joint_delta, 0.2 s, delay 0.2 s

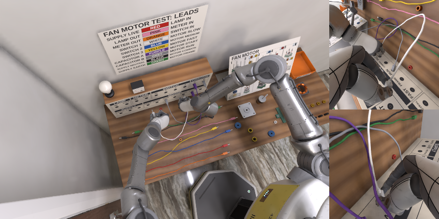R joints 103 47 -126 101 -145 39 -147, 689 -249 67, 51 -58 -63, 50 80 -33, 1, tips 17 39 134, 17 63 135, 7 49 68, -11 47 60. L joints 104 40 -122 87 -4 13 32, 730 -31 197, 75 -21 -63, 50 80 32, 0, tips 17 -38 134, 17 -61 136, 7 -49 68, -11 -46 60. Torso joints 754. Base. Camera 480 174 1187, 22 -25 -94, -77 -64 -1

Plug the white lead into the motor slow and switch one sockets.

R500500497493503492496499t503509497i501491497m500500500r500499500 L500500500500500500500499t504470487i506529485m500501500r500501501 B500500500
